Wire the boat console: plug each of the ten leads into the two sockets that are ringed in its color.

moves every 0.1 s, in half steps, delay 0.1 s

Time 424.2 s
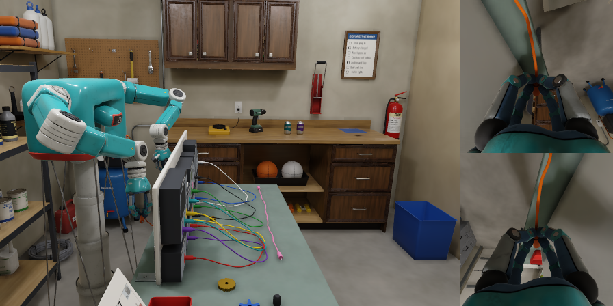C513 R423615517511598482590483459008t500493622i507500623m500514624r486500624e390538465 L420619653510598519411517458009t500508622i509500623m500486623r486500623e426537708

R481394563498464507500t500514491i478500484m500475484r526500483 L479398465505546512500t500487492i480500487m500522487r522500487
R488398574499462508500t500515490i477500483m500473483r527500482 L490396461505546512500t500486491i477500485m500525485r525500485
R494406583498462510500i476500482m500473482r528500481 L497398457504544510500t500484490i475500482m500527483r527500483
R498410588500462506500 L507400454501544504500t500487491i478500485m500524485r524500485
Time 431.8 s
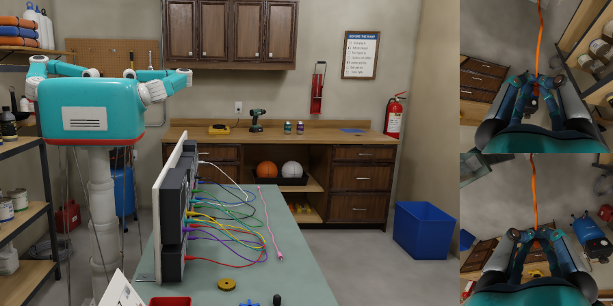C513 R367560728506598519453486587007t500493622i506500622m500514624r486500624e435509731 L308560725492598518463514408009t500508622i509500623m500486624r486500623e243495722

B522552515
B516554505
B510555495
R503496492 B505556485
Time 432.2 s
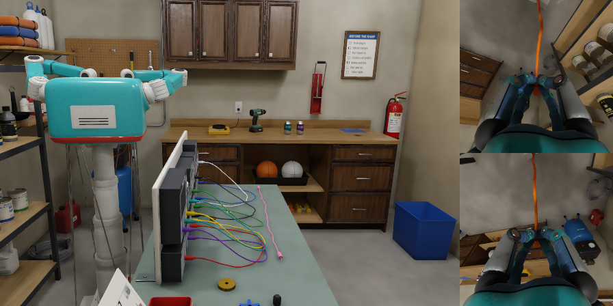C513 R359560741504598520444486582007t500493622i506500622m500514624r486500624e426509753 L300560732490598517472513405009t500508622i509500623m500486624r486500623e235495722

B505556478
B509554491
B517553487
L492502509499502499500 B525552458
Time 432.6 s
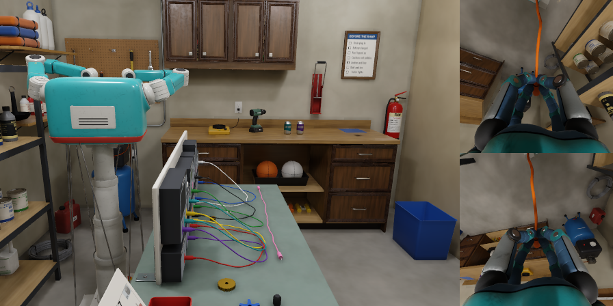C513 R361560740504598520446485583007t500493622i506500622m500514624r486500624e426509754 L302559733490598518470514406009t500508622i509500623m500486624r486500623e235495725

L502500509500502500500 B532551441
R510498499 B537549429
L503496497 B541546422
B546543416
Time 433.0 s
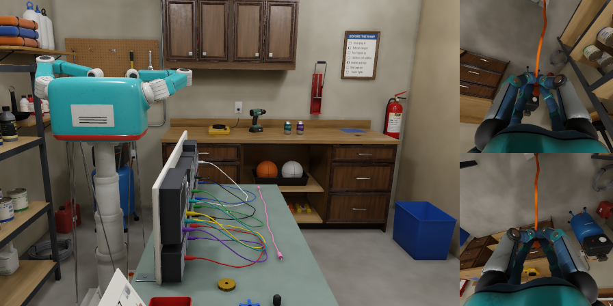C513 R367560751506598519455485588007t500493622i506500622m500514624r486500624e431509758 L307560749492598519460514409009t500508622i509500623m500486624r486500623e239495744

B551540408
R505500506 L507500505 B554538401
B556535396
B557531395
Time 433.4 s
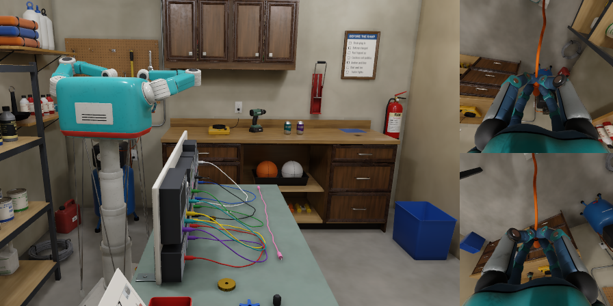C513 R381560766510598518472486595007t500494622i506500622m500514624r486500624e445509760 L322560776496598520444514418009t500508622i509500623m500486624r486500623e253495781

B558527394
B559522390
R506500500 B559519388
R503498497 B559514389
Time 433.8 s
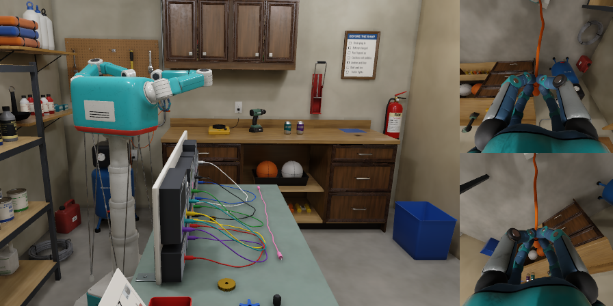C513 R401560780514598515495486599007t500494622i506500622m500514624r486500624e462509759 L346560803501598520426514434009t500508622i509500623m500486624r486500623e280495823

L500496497 B558510394
B558505395
B556501396
R504498499 B554498400
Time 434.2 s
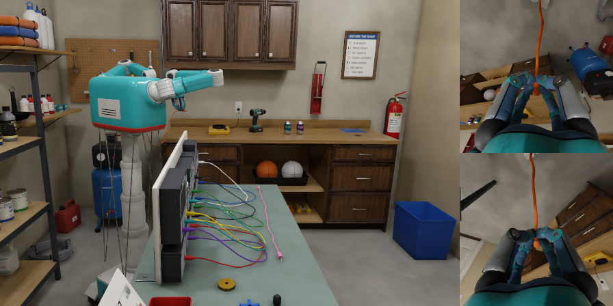C513 R424560787517598511519486597007t500494622i506500622m500514624r486500624e479509752 L376560823506598519413514454009t500508622i509500623m500486624r486500623e318495859

B552495413
B550492429
B546489442
L501498499 B541488457
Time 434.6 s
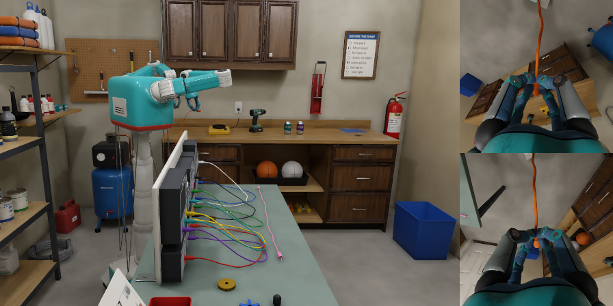C513 R446560786519598506544486589007t500494621i506500622m500514624r486500624e490509737 L410560833510598517403514478009t500508622i509500623m500486624r486500623e363495883

B536487477
B529485490
R493496501 L492496499 B522484496
B515483504
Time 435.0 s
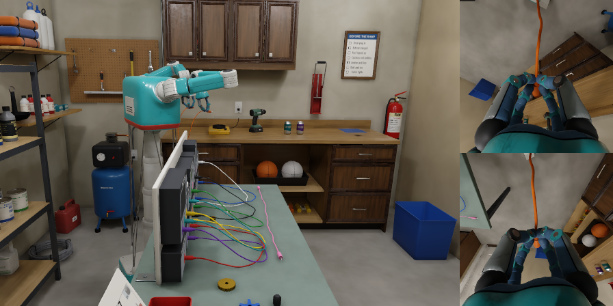C513 R461560785520598503556486582007t500494621i506500622m500514624r486500624e497509729 L431560836512598516401514492009t500508622i509500623m500486624r486500623e396495893

B508482512
B504482516
B510482505
B524482491
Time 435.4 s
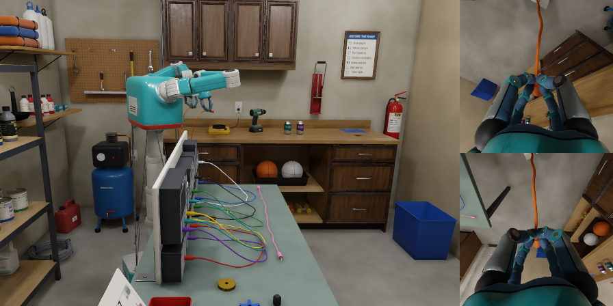C513 R464560786520598503557486581007t500494621i506500622m500514624r486500624e501509730 L435560838513598516401514493009t500508622i509500623m500486624r486500623e402495896

B537483487
B546484485
B552486481
B554485480
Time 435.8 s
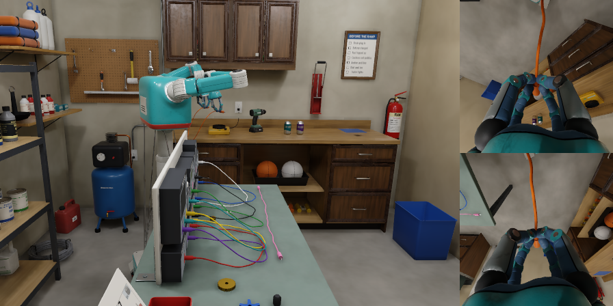C513 R483560785520598501566486574007t500494621i506500622m500514624r486500624e510509725 L460560840514598514401514504009t500508622i509500623m500486624r486500623e429495900

B550484484
B543484489
B531483498
B517482510
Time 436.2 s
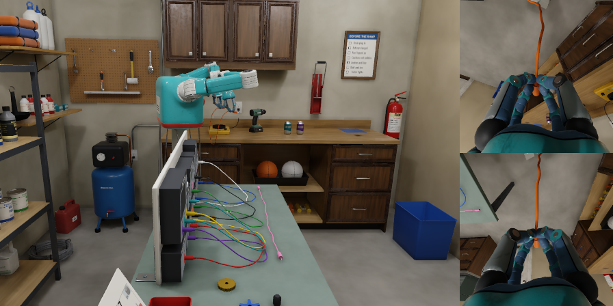C513 R503560784520598499574486566007t500494622i506500622m500514624r486500624e524509722 L486560841516598512402514515009t500508622i509500623m500486624r486500623e463495905

hold
L486494496
hold
hold
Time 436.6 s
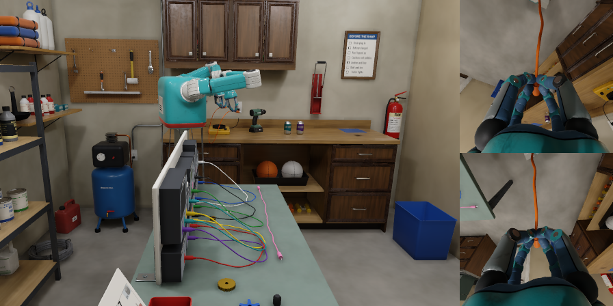C513 R505560787521598499571485568007t500494622i506500622m500514624r486500624e530509725 L486559844516598513402514512009t500508622i509500623m500486624r486500623e466495907

hold
hold
hold
hold
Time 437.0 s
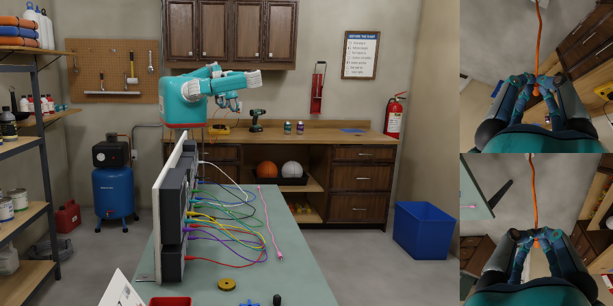C513 R506560787520598499572486568007t500494621i506500622m500514624r486500624e530509725 L487560844516598513402514512009t500508622i509500623m500486624r486500623e466495907

hold
hold
B500500500
hold
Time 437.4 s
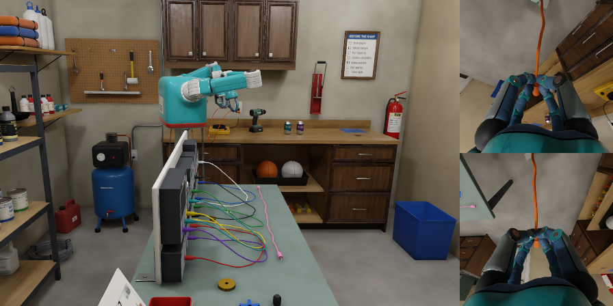C513 R506560787520598499572486568007t500494621i506500622m500514624r486500624e530509725 L487560844516598513402514512009t500508622i509500623m500486624r486500623e466495907

B498500498
B502500494
B509500489
B516500488
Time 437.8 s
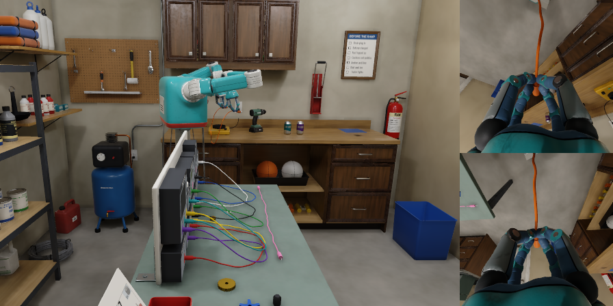C513 R507560787520598499572485568007t500494621i506500622m500514624r486500624e532509725 L489560844516598513402514513009t500508622i509500623m500486624r486500623e468495907

B523499486
B530499485
B536499484
B542498483
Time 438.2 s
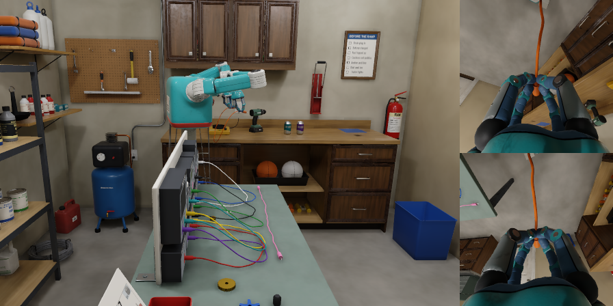C513 R518560785520598498577485563007t500494621i506500622m500514624r486500624e537509721 L504560843517598512403514520009t500508622i509500623m500486624r486500623e485495907

B547497479
B551497476
B556496474
B561496472
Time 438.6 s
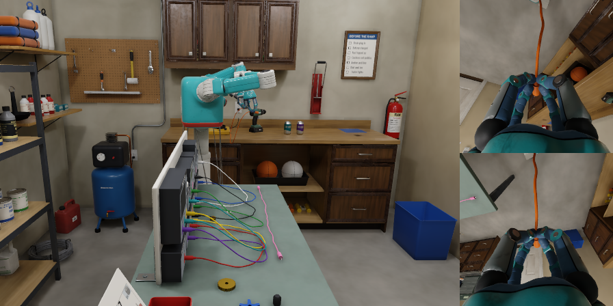C513 R537560781520598496583486554007t500494621i506500622m500514624r486500624e549509716 L529560840518598510406514530009t500508622i509500623m500486624r486500623e516495907

B563495472
B565494469
L500498497 B568494470
B570493473
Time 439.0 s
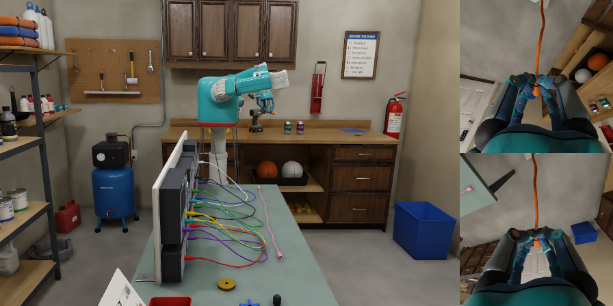C513 R563560773519598493590486542007t500494622i506500622m500514624r486500624e564509708 L563560833519598507411514543009t500508622i509500623m500486624r486500623e558495901

R501498499 B571492471
B571492470
B571491473
R499498499 B569491476
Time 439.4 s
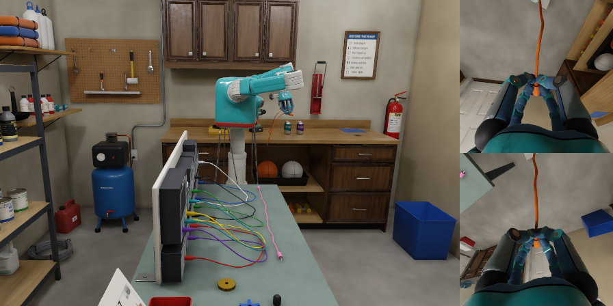C513 R590560761518598490595486528007t500494622i506500622m500514624r486500624e582509696 L599560820520598504418514556009t500508622i509500623m500486624r486500623e604495888

B569490477
B568489478
B566489478
B562488480
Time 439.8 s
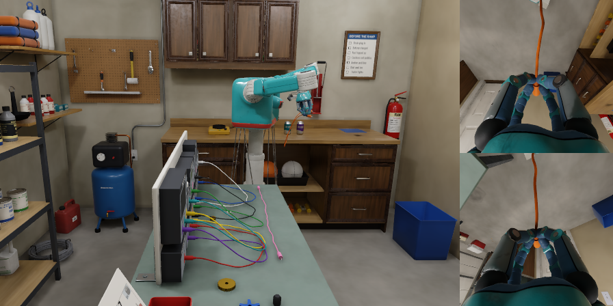C513 R613560747516598488598486515007t500494622i506500622m500514624r486500624e596509683 L631560804520598502427514566009t500508622i509500623m500486624r486500623e645495870

B559488484
L494496502 B555487488
B552487491
B547486494
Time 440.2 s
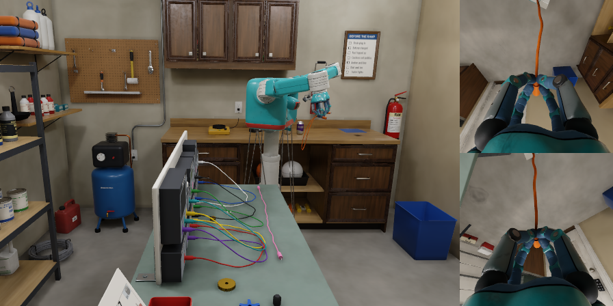C513 R631560732515598486599486504007t500494621i506500622m500514624r486500624e607509671 L654560787520598499435514574009t500508622i509500623m500486624r486500623e678495850

B542486497
B537485500
R496496504 B531485505
B525485509
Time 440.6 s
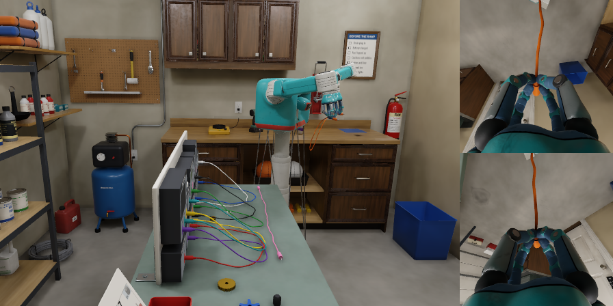C513 R642560722513598485599486497007t500494621i506500622m500514624r486500624e614509662 L669560775520598498440514579009t500508622i509500623m500486624r486500623e698495835

B518484513
B511484517
B507484516
B508484504
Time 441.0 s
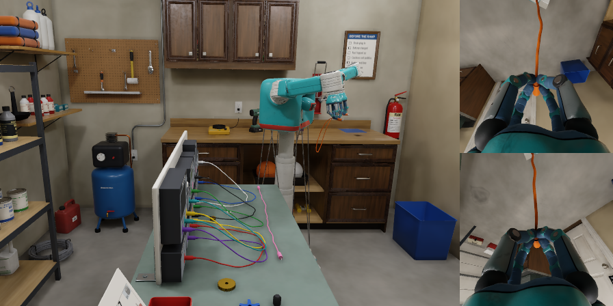C513 R647560720514598485599486497007t500494621i506500622m500514624r486500624e619509659 L674560772520598498440514579009t500508622i509500623m500486624r486500623e705495831

L499498501 B512485492
B518484486
B523484483
B528484479
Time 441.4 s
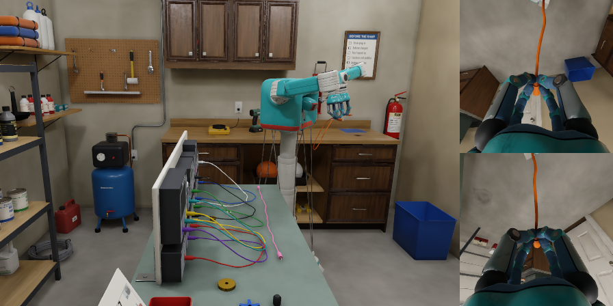C513 R647560714513598484598485490007t500494621i506500622m500514624r486500624e616509655 L678560764520598496446514583009t500508622i509500623m500486624r486500623e712495823

R499498501 L500498500 B532484475
R499498499 B536482470
B541481463
B545481456
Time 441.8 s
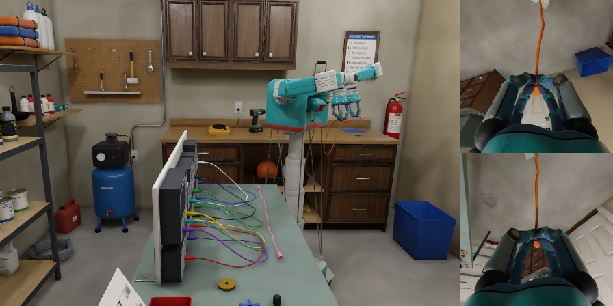C513 R649560700510598482596485476006t500494621i506500622m500514624r486500624e610509647 L687560746519598493458514590009t500508622i509500623m500486624r486500623e728495800

B548480450
B550478447
R497498500 B552477445
B554475443
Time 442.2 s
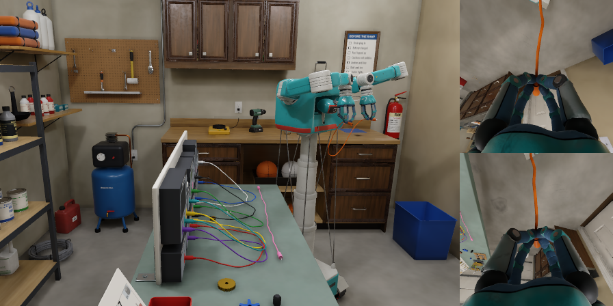C513 R649560679506598481589486456006t500494621i506500622m500514624r486500624e601509636 L696560716517598489478514597009t500508622i509500623m500486624r486500623e747495761

B555473440
B555472440
L497496500 B555470440
B554468442
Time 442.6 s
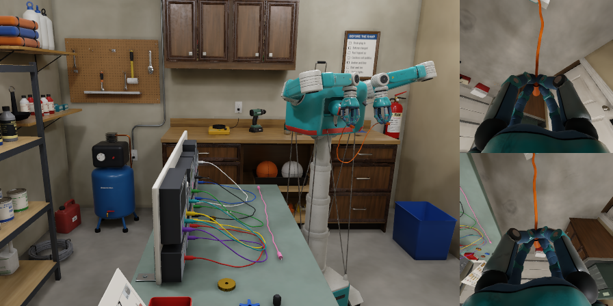C513 R645560655501598480575486436006t500494621i506500622m500514624r486500624e587509625 L699560679514598486502514599009t500508622i509500623m500486624r486500623e759495712

R497498497 B552467443
L499498501 B550465446
B548463450
B546461455
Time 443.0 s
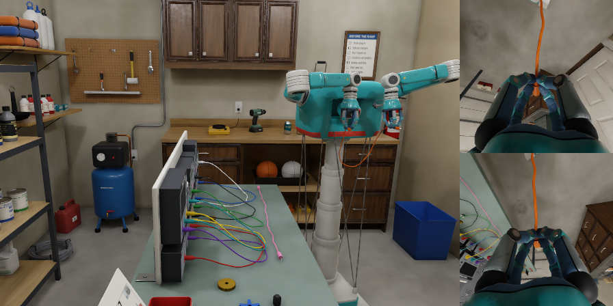C513 R635560633497598480558486420006t500494621i506500622m500514624r486500624e572509618 L694560644511598483525514596009t500508622i509500623m500486624r486500623e760495661

B542459458
B537458463
B534456470
B528454478
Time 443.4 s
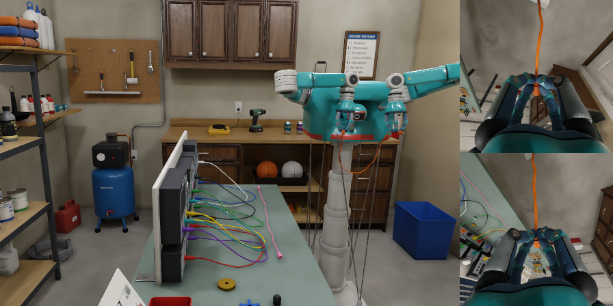C513 R624560617493598481542486410006t500494621i506500622m500514624r486500624e558509614 L684560616507598481543514589009t500509622i509500623m500486624r486500623e751495619

B524453484
B520451491
B515450499
R502496506 B511449506
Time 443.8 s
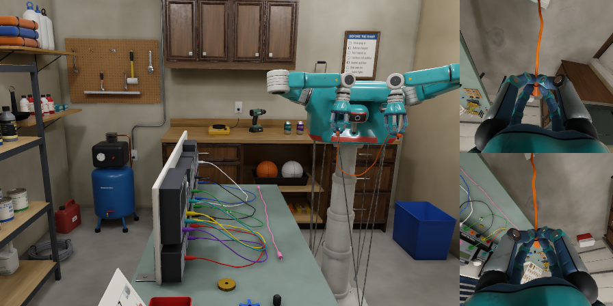C513 R616560609491598482532486406006t500494621i506500622m500514624r486500624e550509613 L676560602505598481553514584009t500509622i509500623m500486624r486500623e743495596

L502496509 B508448514
B507448515
B509449497
B514449479
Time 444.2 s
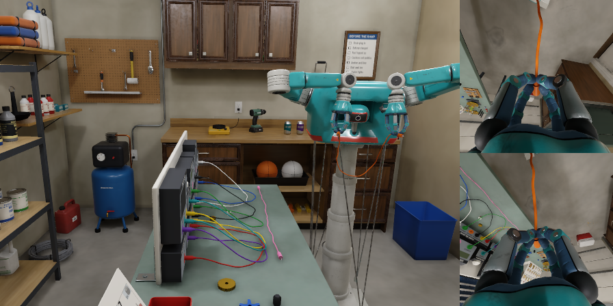C513 R617560608491598482532486406006t500494621i506500622m500514624r486500624e550509611 L676560601505598480553514584009t500509622i509500623m500486624r486500623e742495594

B521449479
B526449473
R501498499 L502498496 B530449464
L500498500 B534448459
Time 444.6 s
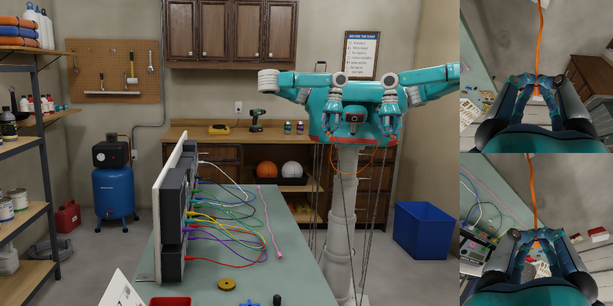C513 R605560606488598483518486403006t500494621i506500622m500514624r486500624e541509618 L663560590502598480564514575009t500509622i509500623m500486624r486500623e730495576

B537446453
B539445447
B540445444
B540443446
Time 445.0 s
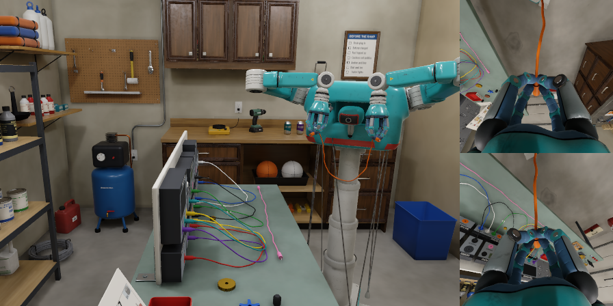C513 R588560602485598486498486401006t500494621i506500622m500514624r486500624e528509627 L641560574498598480578514561009t500509622i509500623m500486624r486500623e705495548

B540441449
B539440451
B536439455
B531437463
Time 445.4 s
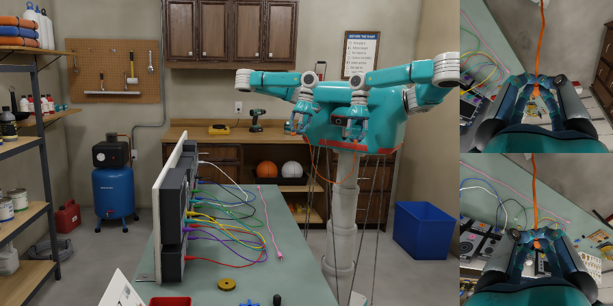C513 R570560600483598490476486404006t500495621i506500622m500514624r486500624e517509638 L616560562494598481590514542009t500509622i509500623m500486624r486500623e671495522

B527435473
B522434484
B517432495
B511431506
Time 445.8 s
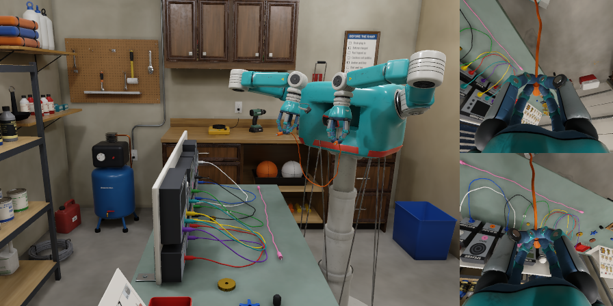C513 R558560601481598492463486408006t500495621i506500622m500514624r486500624e511509647 L598560557491598482595514529009t500509622i509500623m500486624r486500623e645495508

B505430513
B502430508
B500430486
B500431455
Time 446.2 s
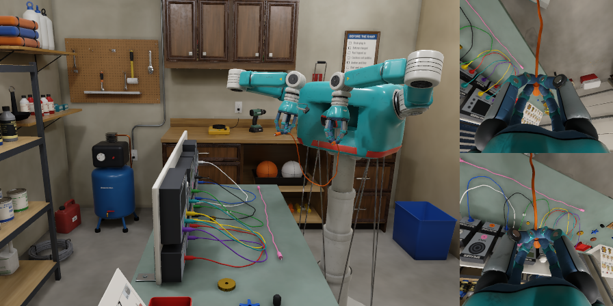C513 R557560600481598492463486408006t500495621i506500622m500514624r486500624e509509646 L597560555491598482595514529009t500509622i509500623m500486624r486500623e642495506

L494498502 B502430441
B505429450
B505428462
B505426478
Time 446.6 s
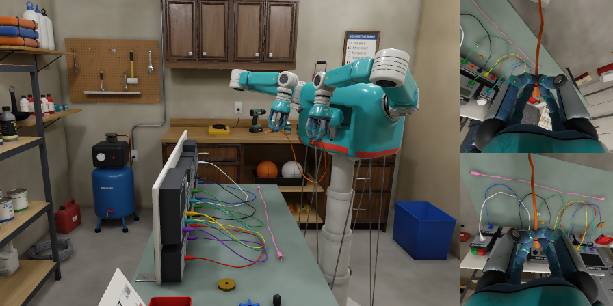C513 R550560613480598496444486418006t500495621i506500622m500514624r486500624e512509667 L580560562488598484599514508009t500509622i509500623m500486624r486500623e617495504

B503424497
L501498501
B499422517
B498422510
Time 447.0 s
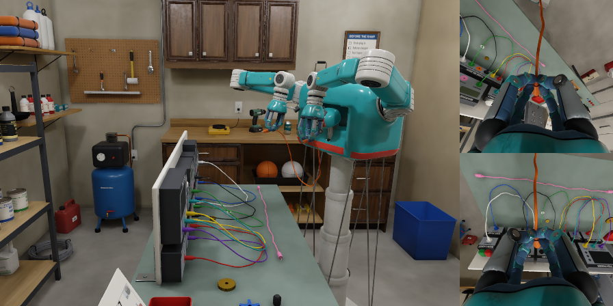C513 R547560614480598497442486420006t500494621i506500622m500514624r486500624e513509673 L575560562487598485599514505009t500509622i509500623m500486624r486500623e605495503

B496424489
B496426472
B498425478
B500424499
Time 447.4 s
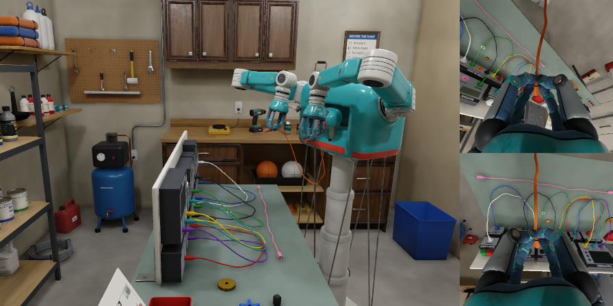C513 R548560618480598498439486422006t500494621i506500622m500514624r486500624e514509674 L574560564486598485599514501009t500509622i509500623m500486624r486500623e605495504

B500423512
B499423511
B498423504
B497423495
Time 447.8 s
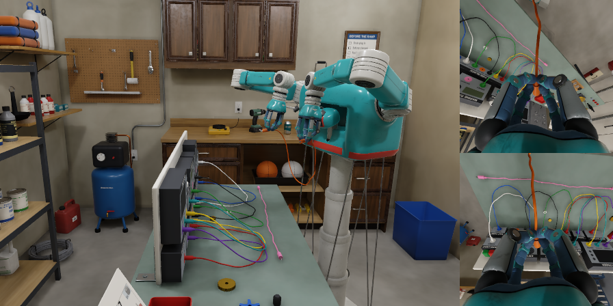C513 R547560617480598498438486423006t500494621i506500622m500514624r486500624e514509676 L572560563486598485599514501009t500509622i509500623m500486624r486500623e600495504

B497423488
B497423482
L501498501 B498423484
B500421499
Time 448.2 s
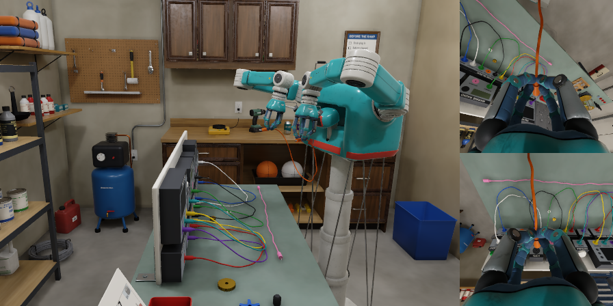C513 R546560622480598499433486427006t500495621i506500622m500514624r486500624e517509682 L568560567485598486599514494009t500509622i509500623m500486624r486500623e594495505

B500420503
B499419503
B498418504
B498418500
